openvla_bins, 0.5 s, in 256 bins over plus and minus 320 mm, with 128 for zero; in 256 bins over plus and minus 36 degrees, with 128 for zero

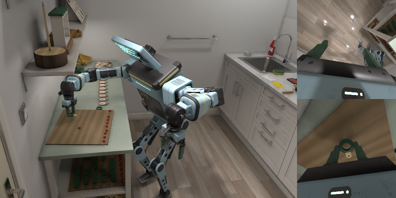R -542 101 1733, -4 88 48, 32 -44 84, 46. L 110 243 1186, -3 88 47, -62 -39 69, 110. Base. Camera 977, 4 -88 -47

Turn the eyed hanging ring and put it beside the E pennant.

128 128 128 128 128 128 83 128 128 128 128 128 128 255 107 102 114
